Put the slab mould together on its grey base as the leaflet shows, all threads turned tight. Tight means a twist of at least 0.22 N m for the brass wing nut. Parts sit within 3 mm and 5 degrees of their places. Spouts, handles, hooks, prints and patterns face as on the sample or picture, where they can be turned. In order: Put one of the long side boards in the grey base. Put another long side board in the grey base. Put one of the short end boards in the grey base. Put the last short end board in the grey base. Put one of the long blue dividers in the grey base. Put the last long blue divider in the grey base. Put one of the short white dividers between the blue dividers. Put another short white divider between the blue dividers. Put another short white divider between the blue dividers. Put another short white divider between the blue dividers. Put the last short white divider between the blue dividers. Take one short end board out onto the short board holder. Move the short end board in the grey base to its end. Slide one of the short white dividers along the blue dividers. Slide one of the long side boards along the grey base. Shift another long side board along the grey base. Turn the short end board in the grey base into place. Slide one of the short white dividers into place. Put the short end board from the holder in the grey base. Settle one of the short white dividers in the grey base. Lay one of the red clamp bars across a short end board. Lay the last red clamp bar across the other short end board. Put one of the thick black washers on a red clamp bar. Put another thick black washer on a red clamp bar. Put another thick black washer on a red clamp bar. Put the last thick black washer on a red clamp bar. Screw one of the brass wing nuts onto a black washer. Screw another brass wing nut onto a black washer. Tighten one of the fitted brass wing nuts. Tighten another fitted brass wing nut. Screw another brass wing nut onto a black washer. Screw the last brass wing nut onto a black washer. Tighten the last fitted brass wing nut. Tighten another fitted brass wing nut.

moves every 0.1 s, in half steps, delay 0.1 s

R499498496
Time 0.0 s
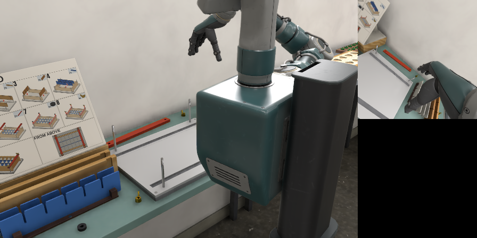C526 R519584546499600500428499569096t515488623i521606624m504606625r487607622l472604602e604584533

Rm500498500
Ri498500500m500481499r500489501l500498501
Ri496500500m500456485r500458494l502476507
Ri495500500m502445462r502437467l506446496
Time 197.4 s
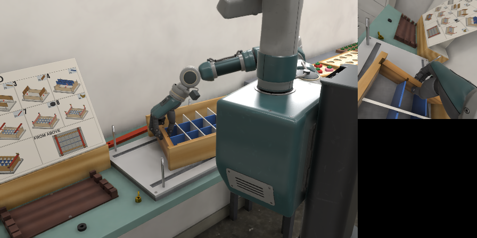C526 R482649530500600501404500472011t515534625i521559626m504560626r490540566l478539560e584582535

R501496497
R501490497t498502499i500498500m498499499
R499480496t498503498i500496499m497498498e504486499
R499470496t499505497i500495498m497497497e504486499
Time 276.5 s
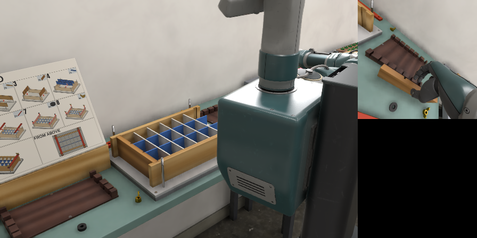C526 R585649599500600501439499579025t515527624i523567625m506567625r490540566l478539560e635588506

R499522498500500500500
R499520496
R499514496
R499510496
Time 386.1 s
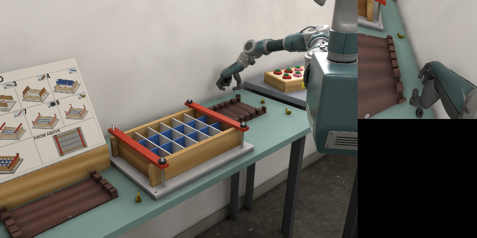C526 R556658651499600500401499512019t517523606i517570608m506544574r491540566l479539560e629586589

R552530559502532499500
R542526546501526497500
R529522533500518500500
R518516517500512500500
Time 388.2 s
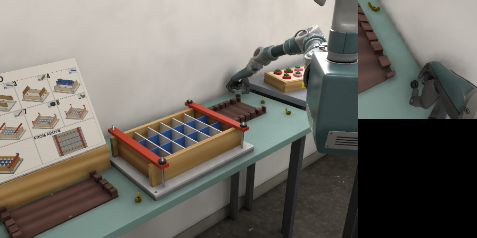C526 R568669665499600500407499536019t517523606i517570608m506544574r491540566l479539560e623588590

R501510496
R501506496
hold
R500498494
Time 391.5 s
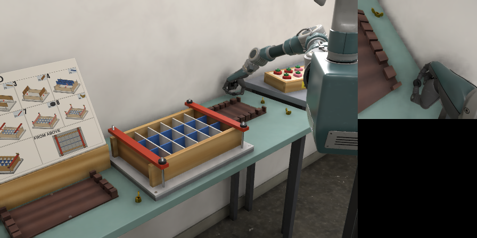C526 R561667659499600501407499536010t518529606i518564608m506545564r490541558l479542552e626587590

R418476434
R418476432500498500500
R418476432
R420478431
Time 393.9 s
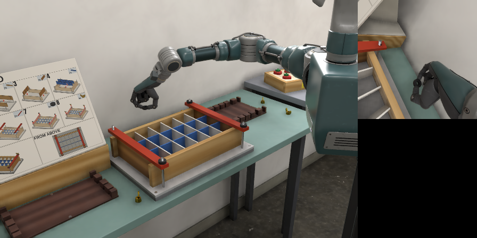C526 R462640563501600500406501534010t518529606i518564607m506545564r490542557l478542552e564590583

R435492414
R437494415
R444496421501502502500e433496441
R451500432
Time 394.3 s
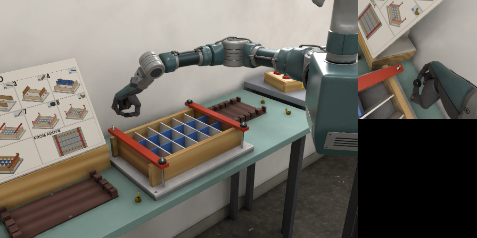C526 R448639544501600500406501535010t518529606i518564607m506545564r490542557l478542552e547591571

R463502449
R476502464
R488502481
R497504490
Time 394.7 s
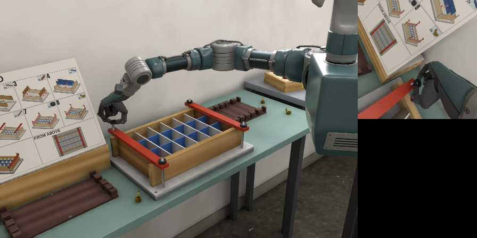C526 R439639533500600500407500536010t518529606i518564607m506545564r490542557l478542552e537590561

hold
hold
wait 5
R503500501
hold
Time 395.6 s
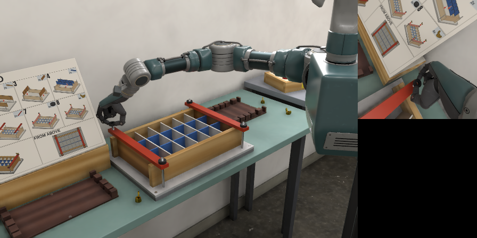C526 R438640532500600500407500536010t518529606i518564607m506545564r490542557l478542552e537591561

R504500499500502500500
hold
hold
R501498497
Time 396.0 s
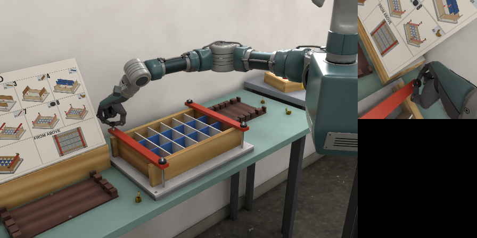C526 R439640532500600500407500537010t518529606i518564607m506545564r490542557l478542552e537591561

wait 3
R501496497497500499500
R501496497495500497500
R503496497493500498500
R503500497493500498500
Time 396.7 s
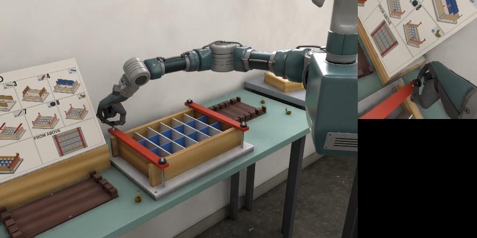C526 R438640532501600498407502537010t518529606i518564607m506545564r490542557l479542552e537591561

R504504499
R501508497
R501508497
R501508497
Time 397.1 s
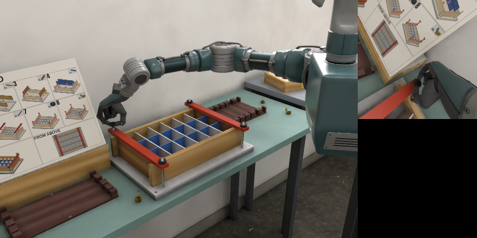C526 R439641532502600495407504537010t518529606i518564607m506545564r490542557l478542552e537592561

R503508497
R503508497
R501508497
R501508497
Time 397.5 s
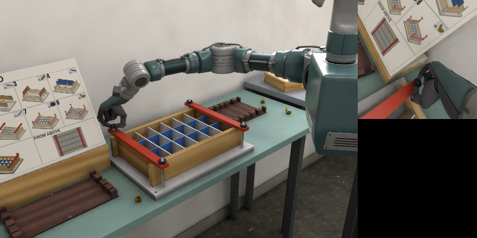C526 R439643532502600495407504537010t518529606i518564607m506545564r490542557l478542552e537593561

R503506497
R503504497
hold
hold
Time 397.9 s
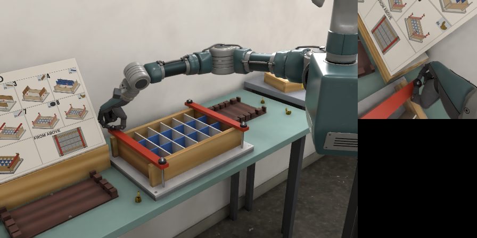C526 R439645532502600495407504537010t518529606i518564607m506545564r490542557l478542552e537593561

hold
Rt500501499i500497499
Rt501500500i500499500
R501496497t500499500i500501500
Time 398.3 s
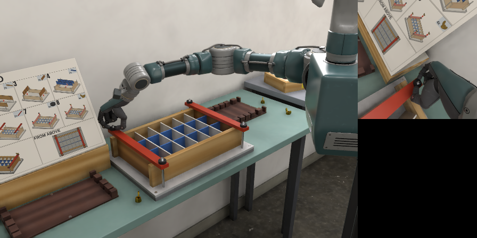C526 R439645532502600495407504537010t518529606i518564607m506545564r490542557l478542552e537594561

Rt499498500i500502500
Rt499497500i500502499
Rt500497500i500503500
Rt500496500i500504500m500499504r500498502l500499502
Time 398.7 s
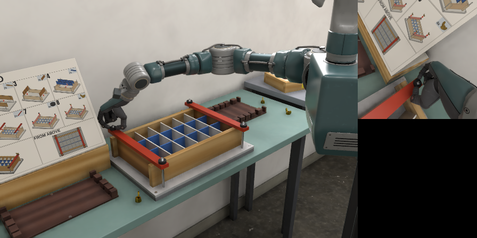C526 R439644532502600495407504537013t517527606i518566608m506545564r490542557l478542552e537593561

Ri499503500m500500506r500499504l500500503
Ri499502500m500500506l500498505
Rm500500505r500500502l500500503
Rm500499504r500500502l500500502
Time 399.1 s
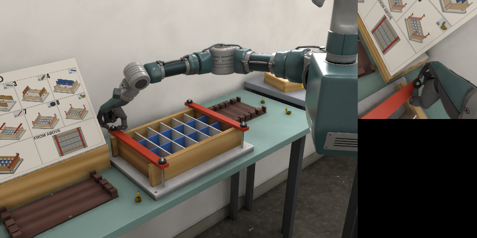C526 R439644532502600495407504537019t517523606i517570607m506544570r490541560l478541555e537593561

Rr500500502l500500502
R503496497r500500502
R501494497r500500502
R504488501r500500502
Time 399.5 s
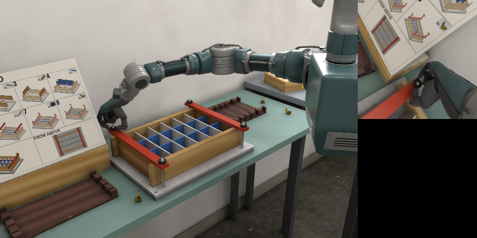C526 R439644532502600495407504537019t517523606i517570608m506543574r490541563l478540558e537593561

R508482506500498500500r500500502l501500501
R516478518
R527476531500498500500r500499501l501499501
R537478545500496500500m500500501e538488540
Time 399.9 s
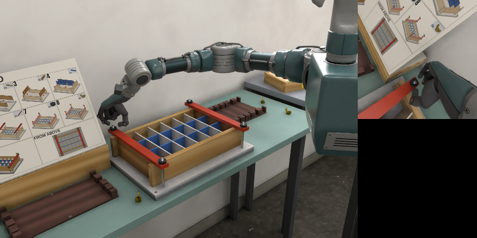C526 R440641534502600495407504536019t517523606i517570608m506543574r490541565l478540559e539592563

R545484557501496502500e547486548
R546490559501496502500e552498546
R542494552500496500500e543502537
R531494538502496499500
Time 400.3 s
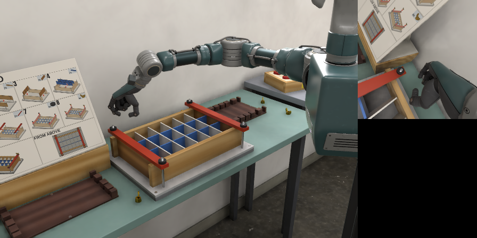C526 R449638546501600495406503533019t517523606i517570608m506543575r490540566l479539560e549590573

R522498522
R512494511
hold
hold
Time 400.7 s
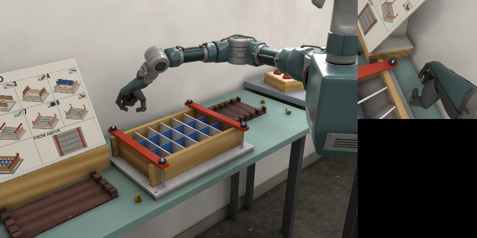C526 R454637552501600496405503532019t517523606i517570608m506543575r490540566l479539559e554590577

hold
Rt500499501i500501502
Rt500495509i498508511
Rt502482517i498521517
Rt499471515i499528513
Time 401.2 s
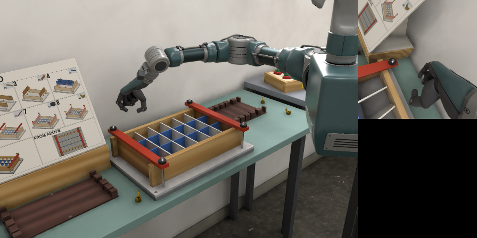C526 R454637552502600496405503532025t517520612i516576616m506543575r490540566l479539559e554590577

Rt500472507i500522505
Rt498483501i500513500
Rt498492499i500505499
Ri500502499
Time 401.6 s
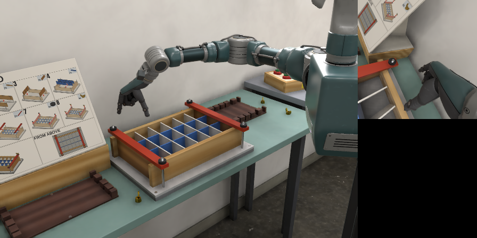C526 R454637552502600496405503532069t517489624i515604624m506543575r490540566l479539559e554590577

hold
R504500501t499506501i500495501
R511502507t499512501i500491500
R521506519500498500500t500515501i500490500
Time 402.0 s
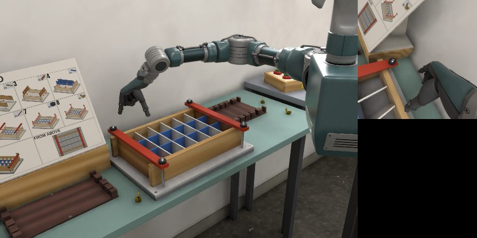C526 R454637553502600496405503532064t515492624i515598626m506543575r490540566l479539559e555590577

R531512532501496502500t500512500
R542520547501496502500t500512500i500492500
R555524562501496502500t500513500i500489500
R562524571503494501500t500512500i500489500
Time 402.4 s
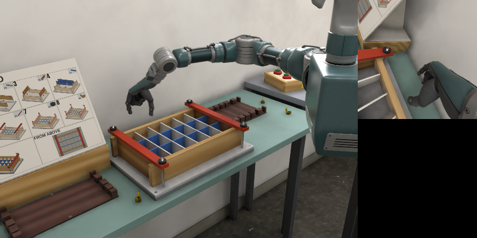C526 R461641562501600496404502529042t515508624i515587626m506543575r490540566l479539559e562591582

R565526574503494501500t500511500i500490500
R566526576501494502500t500509500i500488500
R566524578500492500500t500504500i500496500e572498521
R565522578502492499500t501509498i501488498m500500499r500500499l500500499e566490517
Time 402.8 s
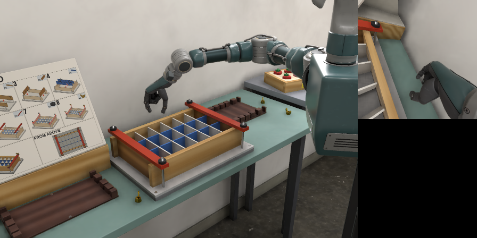C526 R475647579500600498403500525022t515521625i515573626m506543575r490540566l479539559e579593589

R561520579503492501500t501500500i500496500m500501500r500500501l500500501
R561522581503494501500t500503499i500495499l501500500
R560522584502494499500t501518495i502482494m500500498r500501499l500500499
R554522579t499500500i500501500m499500500r500501500l500500499
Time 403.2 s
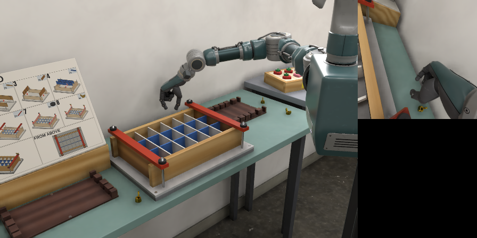C526 R489652597499600499402500519015t515525624i515566625m507544574r490540566l479539560e593592592

R548524571501496502500t500504500i500497500m500500499r500500499
R539524557t499491503i498511503m500500501r500500501l500500501
R530520541502498499500i499506501
R520516523t500495501
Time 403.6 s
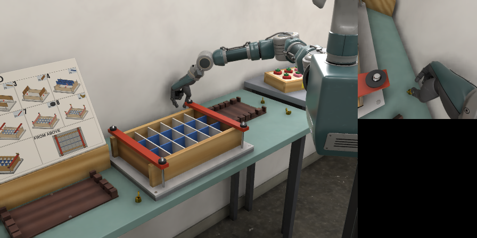C526 R498657612499600500401499517010t515529624i515564625m506544574r490540566l478539559e601592592

R509510510
R504506501
R501502497
hold
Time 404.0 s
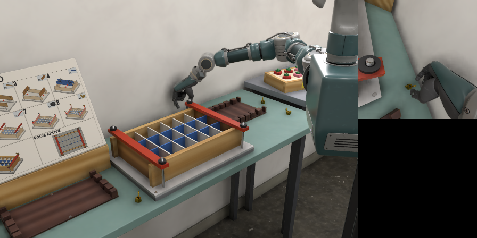C526 R500660615499600500401499516015t515525624i515568625m506544574r490541566l478539560e602592592

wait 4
R501496496
hold
hold
hold
R501502497
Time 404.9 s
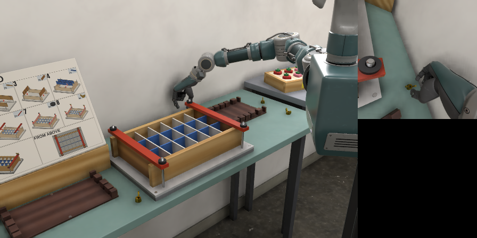C526 R500660614499600500401499516016t515525624i515568625m506544574r490541566l478539560e602592592

R501506497
R501514497
R503518497
R503522497
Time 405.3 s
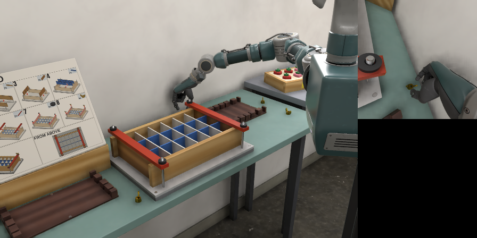C526 R500662614500600500401500516016t515525624i515568625m506544574r490541566l478539560e601593592

R503522497
R503518497
R501512497
R501508497
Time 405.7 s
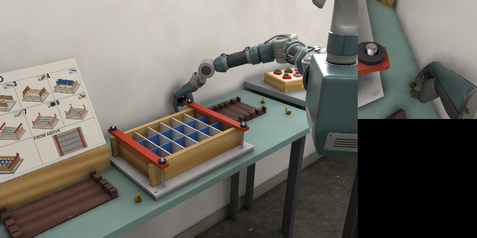C526 R500667614499600500401499516016t515525624i515568625m506544574r490541566l478539560e601594592

R501504496
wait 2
Rt500505500i500496500
R501498497
Rt500505500
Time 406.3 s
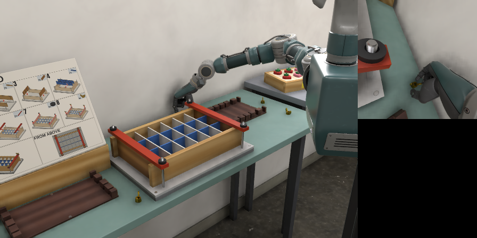C526 R500667614499600500401499516015t515526624i515567625m506544574r490541566l478539560e600594592

Rt500505500i500496500
Rt500504500i500496500
Rt500505500i500496500
Rt500505500i500495500
